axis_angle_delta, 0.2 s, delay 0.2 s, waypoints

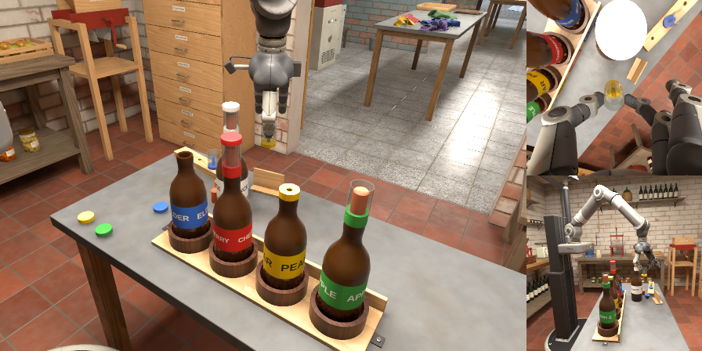R 650 -200 260, 6 4 -100, 82 57 7, 30, tips 0 -28 175, 30 95 177, 0 26 177, -30 98 175. Camera -15 -685 612, 68 51 -52, 61 -79 3

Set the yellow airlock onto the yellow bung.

position: -10.4 -9.4 5.0; rotation: -0.08 0.71 -0.70 0.4; gripper: 1.6; thumb: 0.0 3.1 -1.4; index: 0.0 0.0 0.0; middle: 0.0 -4.6 -2.5; ring: 0.0 0.0 0.0
